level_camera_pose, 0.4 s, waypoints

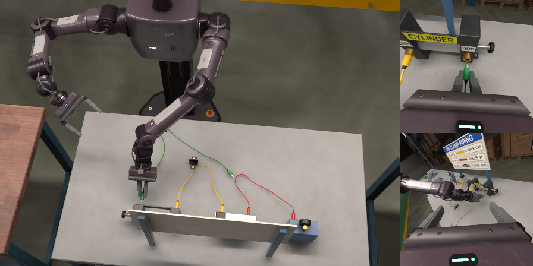R -452 1630 853, 76 39 -52, -65 37 -67, 110. L -260 1890 645, -7 74 -67, -99 0 11, 13. Base. Camera 1954, -1 90 44, 100 1 0
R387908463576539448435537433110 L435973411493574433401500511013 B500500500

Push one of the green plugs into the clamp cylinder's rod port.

R387908463576539447435536433110 L434973406493573432401500510000
